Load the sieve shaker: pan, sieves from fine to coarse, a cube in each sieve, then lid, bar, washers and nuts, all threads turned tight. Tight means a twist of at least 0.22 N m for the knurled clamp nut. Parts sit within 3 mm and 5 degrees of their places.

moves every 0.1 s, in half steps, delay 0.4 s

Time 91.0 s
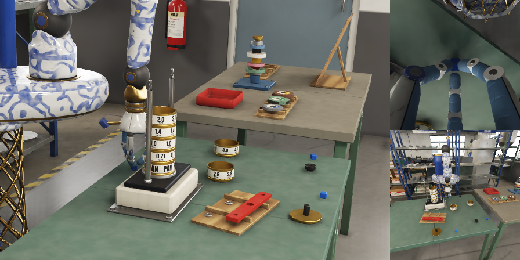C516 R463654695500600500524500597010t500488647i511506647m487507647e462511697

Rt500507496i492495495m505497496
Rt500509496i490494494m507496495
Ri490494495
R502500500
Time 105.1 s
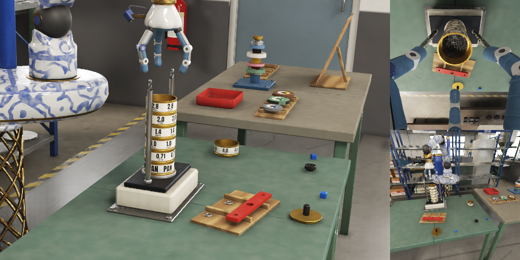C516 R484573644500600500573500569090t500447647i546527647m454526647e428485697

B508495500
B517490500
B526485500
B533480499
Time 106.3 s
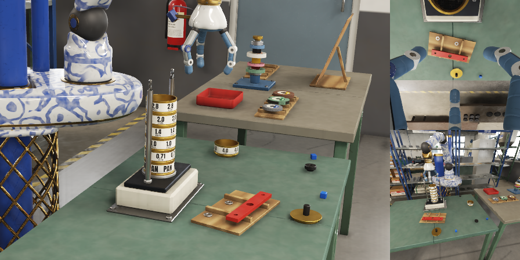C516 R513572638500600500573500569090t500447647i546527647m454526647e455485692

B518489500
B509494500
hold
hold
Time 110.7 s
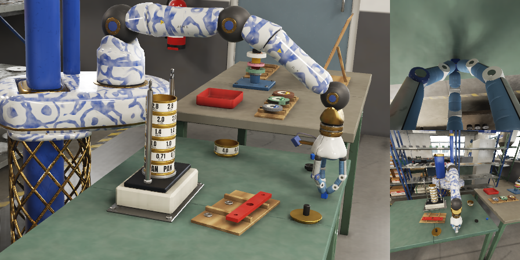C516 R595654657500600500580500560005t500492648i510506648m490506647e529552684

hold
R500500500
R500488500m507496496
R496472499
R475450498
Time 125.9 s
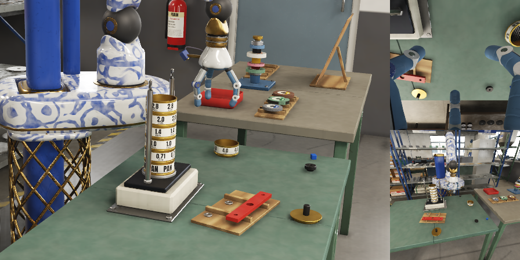C516 R518607692499600500574501567094t500445647i548527646m452528647e471478704

R525558597
R522558595
R520558594501498498500
R519560590
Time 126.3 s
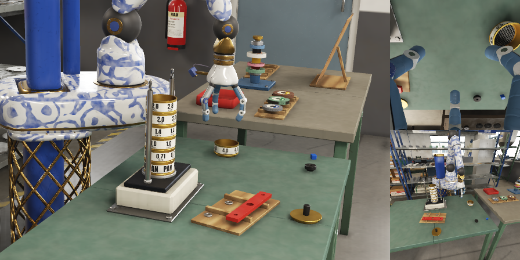C516 R525622711500600500574501567094t500445647i548527646m452528647e489485706

R517562582
R513556561
R507542535500498500500
R503524514
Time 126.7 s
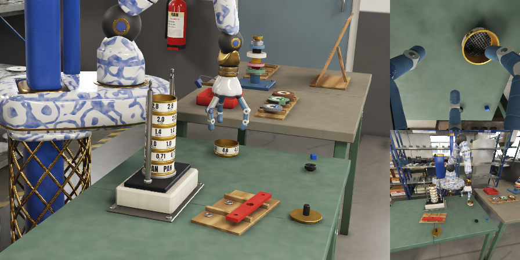C516 R529634731500600499574501568094t500445647i548527646m452528647e503494720

hold
R500500500
hold
R500502500t500503500i497499500m502499500
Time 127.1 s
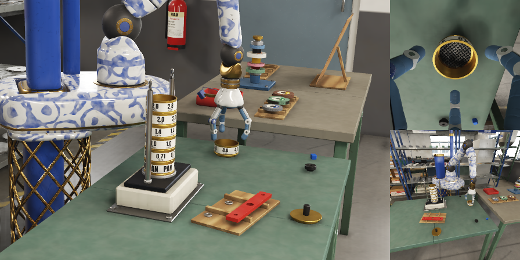C516 R532644742499600499573501568094t500445647i548527646m452528647e511504732

R501514498t500505500i495498500m504497500
R501528498502500500500
R501534498t500504500i496497500m504498500
R500530500t500504500i496497500m505498500
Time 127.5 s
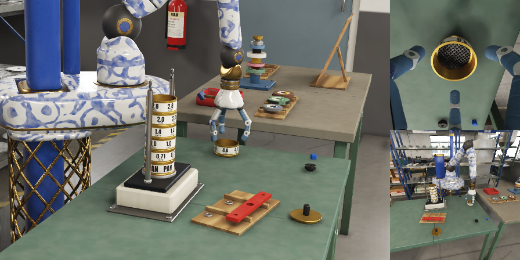C516 R532645742500600499573501568094t500445647i548527646m452528647e512505733

R500518500t500504500i496497500m505498500
Rt500505500i496498500m504498500
R500500500t500505500i496498500m504497500
Rt500500499i496498500m500499500
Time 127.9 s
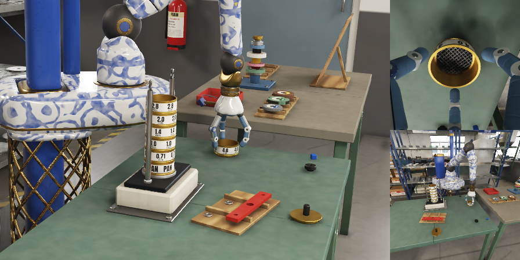C516 R532650742500600500573500568085t500450647i543525646m456525647e515509733

Rt500501499i499500500m501499500
Rt500507499i493496499m508495499
Rt500513498i487492497m515492497
Rt500516498i483490496m519489496
R500496498t500515497i483490496
R498474492t500514497
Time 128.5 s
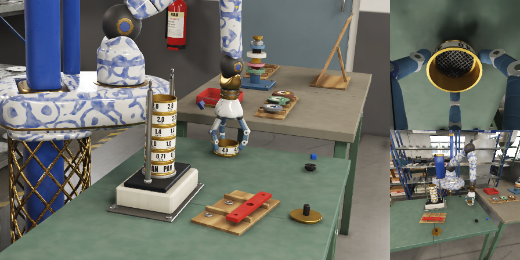C516 R532653742500600500573500568076t500454646i539522647m460523647e517511734

R494450485
R487432464
R481424443
R477424427
R474430422
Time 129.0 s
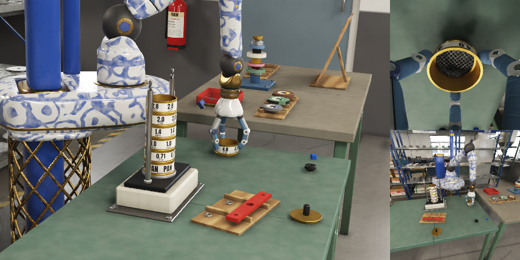C516 R532651741500600500573500568072t500456647i538522646m461523647e516509733

R473434418
R472434416
R474434416
R475434418
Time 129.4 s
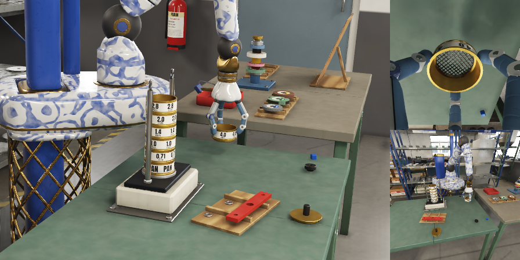C516 R529637733500600500573500568072t500456646i538522646m461523647e505496721

R473432420
R474430422
R476426424
R477422427
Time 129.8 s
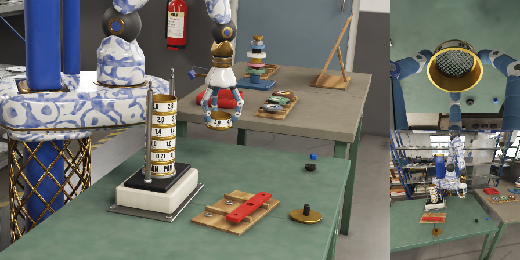C516 R523622713500600500573499568072t500456646i538522646m461523647e490485707

R476420432
R477418434
R477416434
R477416436
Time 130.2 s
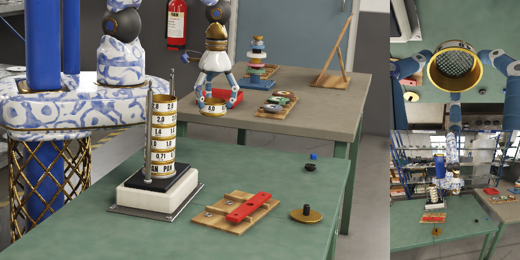C516 R517607696500600500573500568072t500456646i538522646m461523647e471478704

R475416436
R470418433
R463424429
R457434428
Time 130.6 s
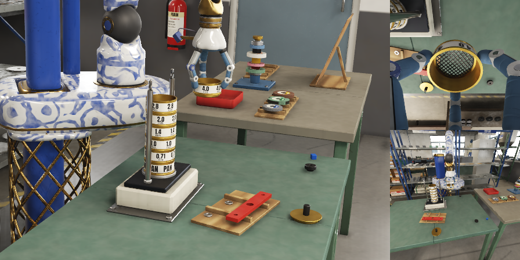C516 R512589682500600500573500568072t500456646i538522646m461523647e457475711

R448450425
R437474423
R431506425
R433534433
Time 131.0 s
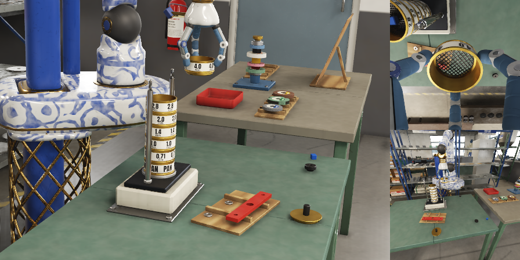C516 R506573668500600500573499568072t500456646i538522646m461523647e450475716

R445560448
R460574463
R477566481
R492548492
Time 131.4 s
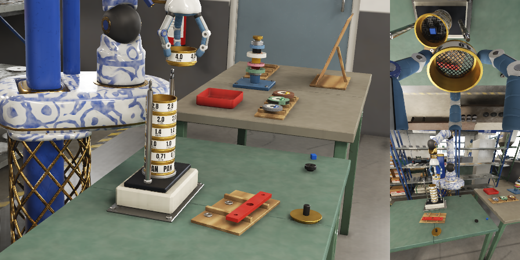C516 R493567652500600500573499568072t500456646i538522646m461523647e450475714

R500524498
hold
R500500502
R500500502
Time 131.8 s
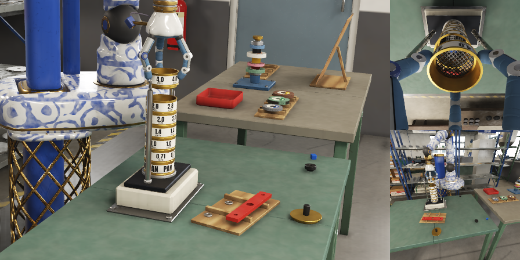C516 R484580644500600501573500568072t500456646i538522646m461523647e454475706

R500502500
R500508500
R500516500
R500518500
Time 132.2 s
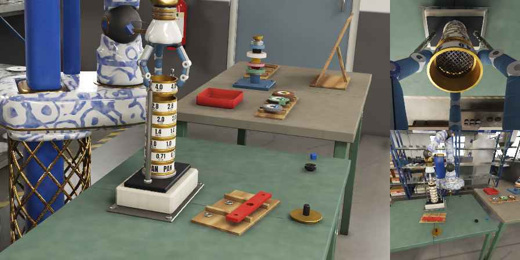C516 R484583644500600500573500568072t500456646i538522646m461523647e455476705

R500516500
R500510500
hold
hold
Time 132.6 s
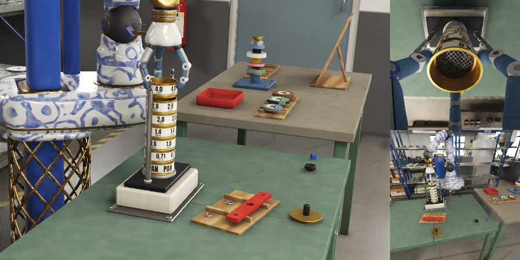C516 R484585644500600500573500568072t500456646i538522646m461523647e456476704

Rt500510498i487492497m513491497
Rt500503499i496497499m504497499
Rt500499500i501500500m499500500
Rt500499500i501501500m499501500
Rt500499500i501501500m499501500
Rt500498500i502501500m498501500
Rt500494500i505503500m495503500
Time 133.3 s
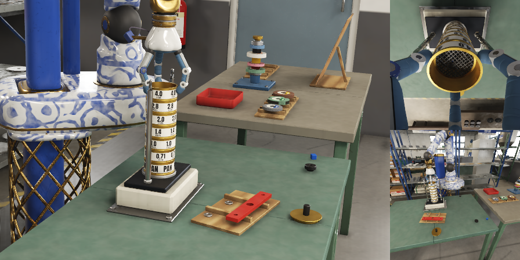C516 R484587644500600500573500568073t500456646i538522646m461523646e457476702

Rt500493500i506504500m494503500
Rt500495500i505503500m496502500
hold
R500496500t500503500i497498500m503498500
R500472500t500509500i492495500m508495500
R503446503t500512500i490494500m510494500
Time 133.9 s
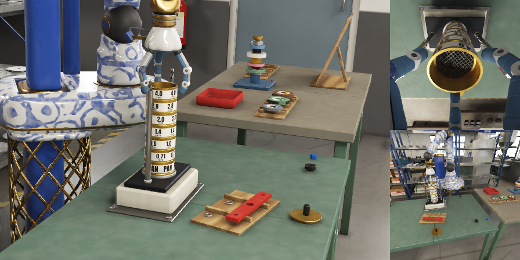C516 R484587644500600500573500568088t500448646i544526646m455526647e457476702

R513426519500498500500t500512500i490494500m510494500
R530422536t500512500i490494500m510494500
R548444558502496500500t500512500i490494500m510494500
R564474572502492500500t500512500i490494500m510494500
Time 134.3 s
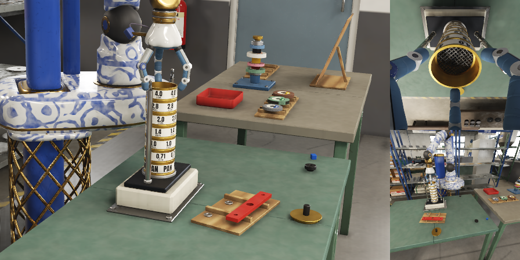C516 R484584644500600500573500568079t500453646i541524646m459524647e456476704

R574502580502492500500t500510500i490494500m510494500
R576522580500492500500t500503499i496498499m505497499
R577536575502492500500t500501500i499499500m501499500
R578546571502492500500t500501500i499500500m501499500
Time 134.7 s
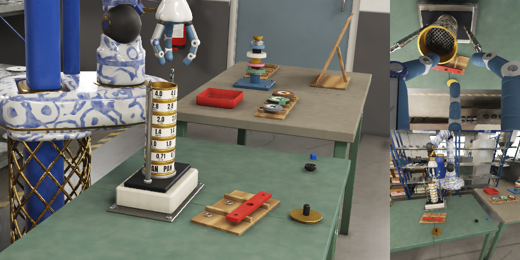C516 R491570653500600500571500570050t500468647i529517647m471517647e450475713

R579552565502492500500t500506499i493496498m507496498
R578556563501494498500t500501500i499499500m502499500
R579560560501494498500t500502499i497498499m503498499
R578562556501492498500t500506498i493496497m508496497
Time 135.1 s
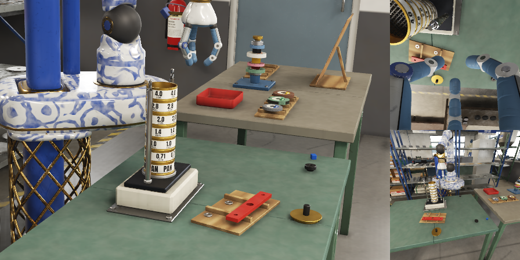C516 R507575669499600500567501574037t500474646i523513646m477513646e450475715

R579564552501492498500t500501500i499500500m501499500e576520458
R579566552501494498500t500504499i495497498m505497498
R580566554501494498500t500496502i504503503m495503503
R578564556500492498500i504502502m496503502
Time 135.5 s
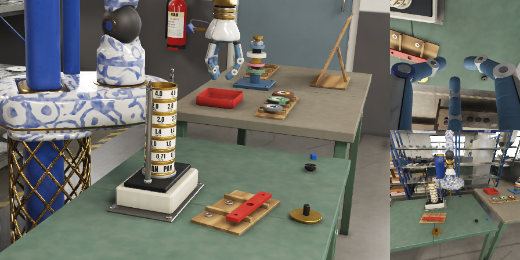C516 R523587682499600500563501577029t500477646i519511645m481511646e462476708

R578564556500494498500m495503502
R578564556501494498500
R578562556501492498500
R579560558500492498500
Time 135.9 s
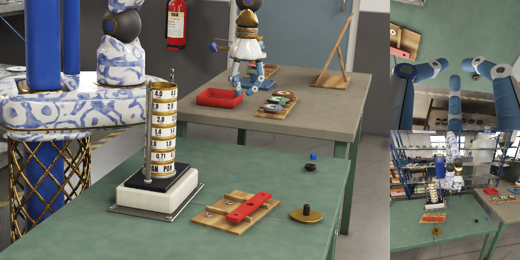C516 R540600693499600500559501581024t500479646i517510645m483510646e479481701

R579558560500494498500
R579556560501494498500
R579556560501492498500
R581556560500492498500
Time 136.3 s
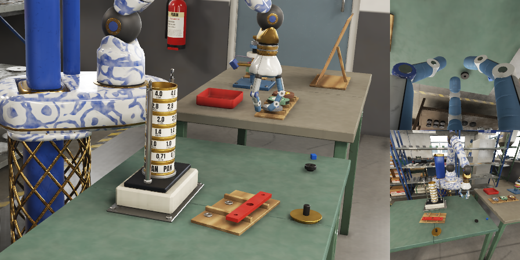C516 R556613705499600500555501584030t500477647i520511646m480512647e498491700

R581556560500492498500
R579556560501494498500
R578556556501494498500
R578558554500492498500
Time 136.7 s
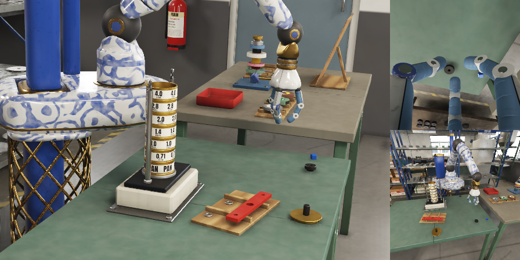C516 R570623717499600500551500586031t500477647i520511646m480512647e513504705

R575566551500492498500
R565568545500494498500
R545562532
R523550519501498496500
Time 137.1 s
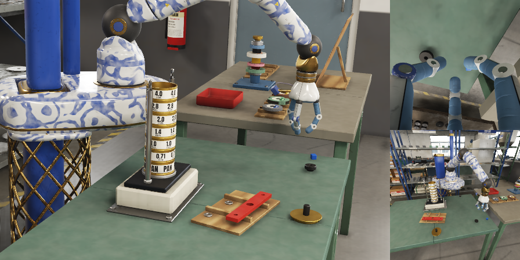C516 R587634729499600500547500588031t500477647i520511646m480512647e526521713

R510530506
hold
hold
R500500500500500500500
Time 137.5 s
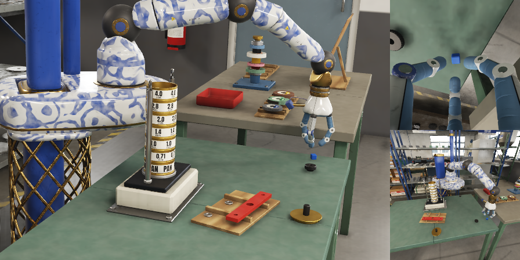C516 R600647739498600500543501590031t500477647i520511646m480512647e533543720

hold
hold
R500508500500494500500t500503500i498499500m502499500
R500516498500490500500t500505500i496498500m504497500
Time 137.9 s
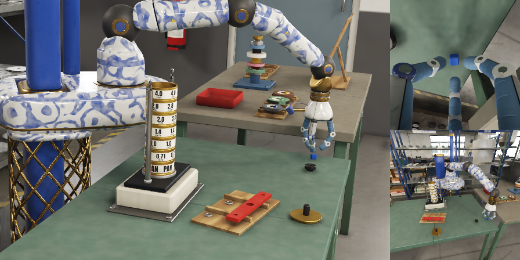C516 R601650740500600500543500590031t500477647i520511646m480512647e534547721

R500520498500488500500t500505500
R500518500500488500500t500505500i496498500m504497500
Rt500505500i496498500m505498500
R500502500t500505500i496498500m505498500
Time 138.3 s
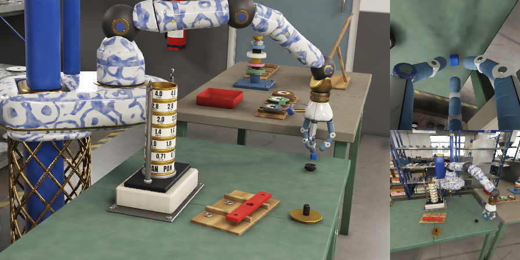C516 R602651740500600500540500592028t500478647i519511646m480511647e534548721

Rt500505500i496498500m505498500
Rt500505500i496497500m505497500
R500500500t500505500i498499500m505497500
Rt500501500m501499500
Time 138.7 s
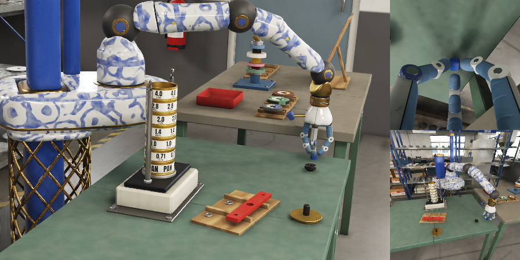C516 R602654740500600500534500594017t500485647i515509647m485508647e534551721

Rt500504498i495497497m505497497
Rt500505497i492495496m507496495
Rm507496496
hold
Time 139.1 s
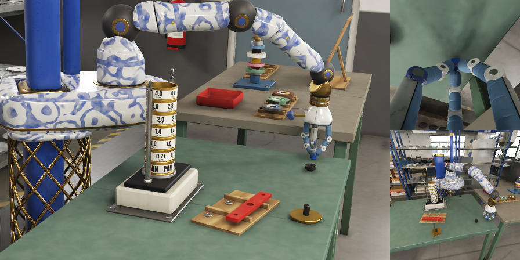C516 R602654740500600500534500594007t500491647i512507647m491506647e534550721

R500500500
R500488500
R495472497t500505498i494496497m505497498
R479450483500502500500t500504498m504498498
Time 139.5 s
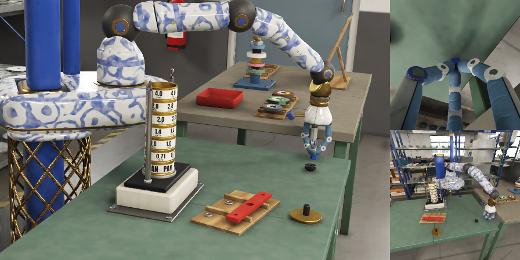C516 R601654740500600500534500594005t500491646i511507647m492505646e534550721

R460436465500504500500i495496498
R442432451500508500500
R429434442500508502500t500505498i494496497m505497497
R422440437500508502500m506497497
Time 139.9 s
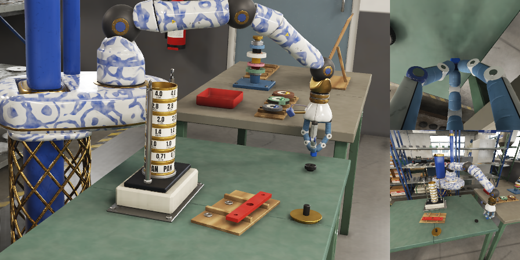C516 R601650739500600500534500594005t500491646i511507647m491505646e534548720

R421444435500508502500i493495496
R419446434500510502500
R419448434500510502500
R419448434499510502500
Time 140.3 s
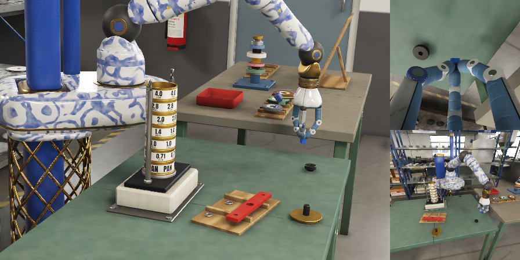C516 R588637728501600500539500592005t500491647i511507647m491505646e528526713

R420448436499508502500
R420448436500508502500
R420446436500510502500
R421444435501510504500
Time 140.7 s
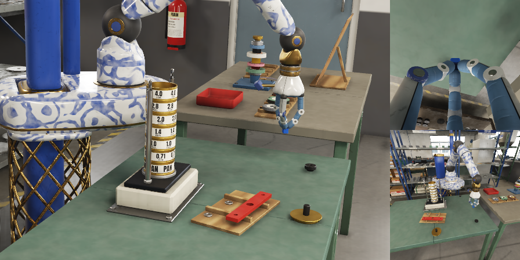C516 R574627716501600500544499590005t500491647i511507647m491505646e516507705

R424444437501508504500
R423442435499508502500
R424440437499508502500
R426436436500510502500
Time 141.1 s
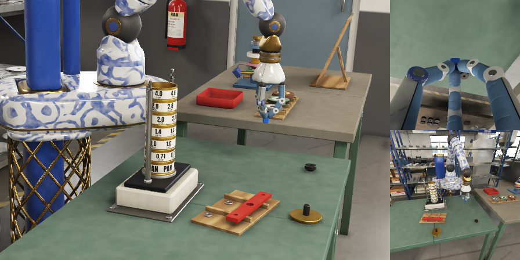C516 R555615701501600500551499586005t500491647i511507647m491505646e501494699

R428438436500510502500
R427436434500508502500
R427438434500508502500
R423440435500510502500
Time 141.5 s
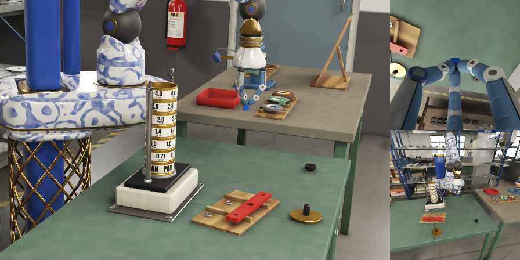C516 R539602687501600500556500583005t500491647i511507647m491505646e484484697

R421444435499510502500
R419448434499510502500
R417456433500510502500
R413462434500510502500
